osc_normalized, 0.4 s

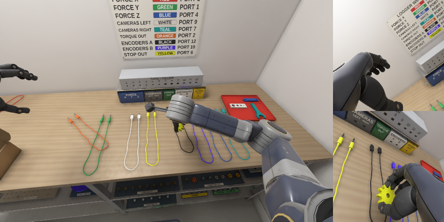R 488 -89 1012, 0 0 -100, 95 -31 0, 35, tips 15 21 124, 21 70 125, 4 72 125, -12 65 122, -27 67 109. L 450 360 1246, 64 -11 -76, -75 13 -65, 80, tips 15 1 124, 21 -94 126, 4 -94 125, -13 -94 122, -27 -94 107. Base. Head -5 44. Camera 115 -6 1470, 71 -6 -70, -9 -100 0

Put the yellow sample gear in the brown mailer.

[-0.220, 0.684, -0.017, -0.001, -0.006, 0.304, 0.58, 0.000, 0.000, 0.000, 0.000, 0.000, 0.000, 0.000, 0.000, 0.000, 0.000, 0.000, 0.000, 0.000, 0.000, 0.000, 0.000, 0.003, -0.001, 0.000, 0.000, 0.000, -0.66, 0.000, 0.000, 0.000, 0.000, 0.000, 0.000, 0.000, 0.000, 0.000, 0.000, 0.000, 0.000, 0.000, 0.000, 0.000, 0.000, 0.000, 0.000, 0.000, 0.000]
